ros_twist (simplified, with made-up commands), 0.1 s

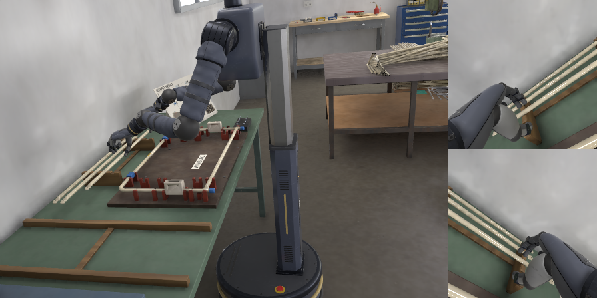R 597 -136 938, 26 0 -97, 97 2 26, 38, tips 14 20 125, 24 74 125, 6 73 125, -10 40 66, -21 39 60. L 588 161 940, 29 1 -96, -96 -2 -29, 37, tips 14 -21 124, 24 -73 125, 6 -73 125, -10 -41 67, -21 -39 60. Base. Camera -301 1628 1562, 25 -89 -37, -97 -23 -11

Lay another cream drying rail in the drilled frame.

right_twist: {linear: {x: 0.137, y: -0.043, z: -0.107}, angular: {x: -0.02, y: -0.24, z: 0.01}}
right_gripper: {position: 0.038}
right_thumb: {thumb_x: 0.000, thumb_y: 0.000, thumb_z: 0.000}
right_index: {index_x: 0.000, index_y: 0.000, index_z: 0.000}
right_middle: {middle_x: 0.000, middle_y: 0.000, middle_z: 0.000}
right_ring: {ring_x: 0.000, ring_y: 0.000, ring_z: 0.000}
right_little: {little_x: 0.000, little_y: 0.000, little_z: 0.000}
left_twist: {linear: {x: 0.149, y: 0.026, z: -0.112}, angular: {x: 0.00, y: -0.09, z: 0.00}}
left_gripper: {position: 0.037}
left_thumb: {thumb_x: 0.000, thumb_y: 0.000, thumb_z: 0.000}
left_index: {index_x: 0.000, index_y: 0.000, index_z: 0.000}
left_middle: {middle_x: 0.000, middle_y: 0.000, middle_z: 0.000}
left_ring: {ring_x: 0.000, ring_y: 0.000, ring_z: 0.000}
left_little: {little_x: 0.000, little_y: 0.000, little_z: 0.000}
cmd_vel: {linear: {x: 0.000, y: 0.000}, angular: {z: 0.00}}
